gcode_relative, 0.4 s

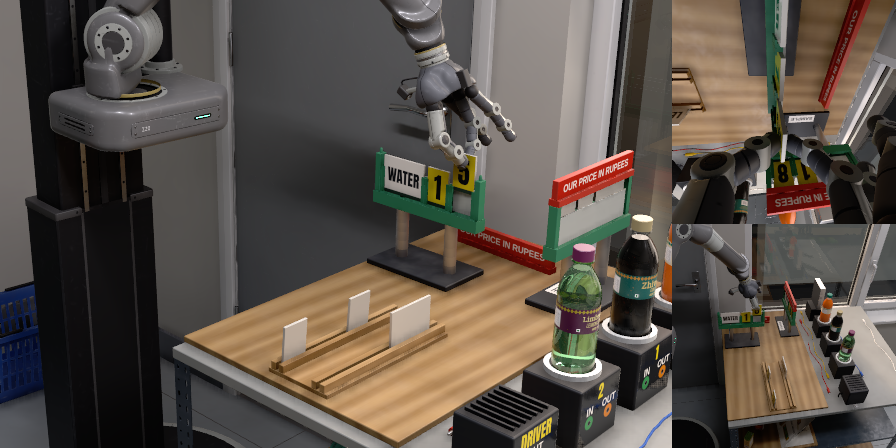R 530 414 268, 33 16 -93, -6 99 15, 1, tips 0 -15 176, 30 100 174, 0 9 178, -30 101 173. Base. Camera 1774 -1085 865, -68 64 -36, 68 73 1

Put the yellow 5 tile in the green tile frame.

G91 G1 X0.1 Y0.4 Z-11.6 A0.0 B0.0 C0.0 S0.0
